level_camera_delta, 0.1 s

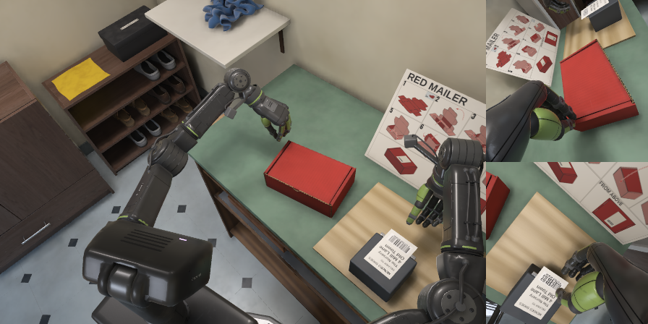R 272 867 429, -52 72 -45, 52 69 50, 26, tips 16 30 123, 21 68 125, 4 72 125, -13 70 122, -27 72 109. L -43 888 756, 2 100 -1, -92 2 40, 0, tips 15 -43 124, 22 -52 126, 4 -50 125, -13 -51 121, -28 -53 109. Base. Camera 1025, -14 79 60, 99 17 0

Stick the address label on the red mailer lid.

R505548498498501501498t500502500i500497500m500498500r500500500l500499500 L500500500500500500500t500497499i499503499m500500499r500500500l500500500 B500500500
